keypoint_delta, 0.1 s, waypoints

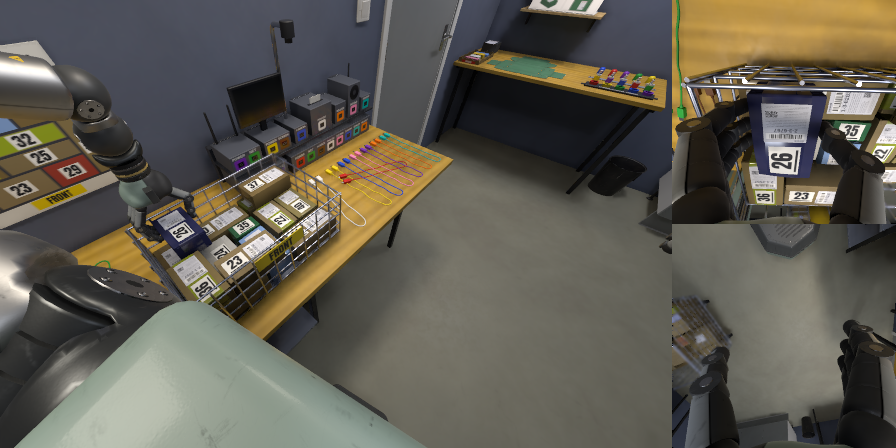R 453 220 114, 0 100 0, -54 0 84, 126, tips 0 -75 145, 23 74 147, 0 74 147, -23 74 147. L -407 447 396, 1 100 -2, 70 1 71, 72, tips 0 47 145, 23 -44 146, 0 -43 147, -23 -42 146. Base. Head 29 49. Camera 615, 0 75 66, 100 0 0

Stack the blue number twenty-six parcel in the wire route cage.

R500500499501500500501500500i500500500m500500500r500500500 L496528494490500490510500510t500485499i500508500m500508499r500508499 B500500500 E497500
